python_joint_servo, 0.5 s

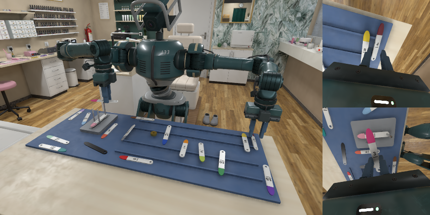R joints 103 33 -88 102 -78 97 -30, 437 -111 139, 1 0 -100, -99 -15 -1, 17. L joints 96 83 -94 94 -89 92 11, 405 498 51, 0 0 -100, 0 100 0, 26. Torso joints 352. Base. Camera 1073 310 442, -87 -25 -43, -27 96 0
right.servo_j([1.791, 0.584, -1.529, 1.777, -1.360, 1.687, -0.516])
right.gripper.move(0.017)
left.servo_j([1.668, 1.449, -1.640, 1.636, -1.558, 1.602, 0.185])
left.gripper.move(0.026)
torso.move(0.352)
base.move(0.000, 0.000, 0.000)

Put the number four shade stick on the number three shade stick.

right.servo_j([1.738, 0.694, -1.462, 1.832, -1.391, 1.742, -1.606])
right.gripper.move(0.000)
left.servo_j([1.670, 1.449, -1.639, 1.637, -1.558, 1.604, 0.185])
